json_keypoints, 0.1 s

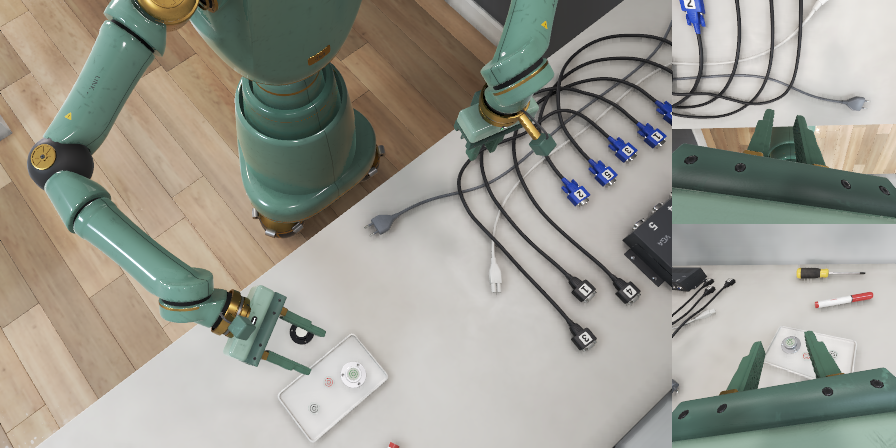R 645 -397 963, 77 44 -46, 50 -87 0, 51. L 572 28 1011, 0 0 -100, -25 -97 1, 25. Camera 780 -424 1844, -29 20 -94, 63 78 -3
{"right": {"points": [552.5, -450.8, 1017.7, 627.3, -366.7, 963.1, 662.7, -428.1, 963.0]}, "left": {"points": [572.0, 28.1, 1131.3, 566.0, 5.5, 1011.4, 577.4, 49.5, 1011.2]}}

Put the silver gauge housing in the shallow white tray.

{"done": true}
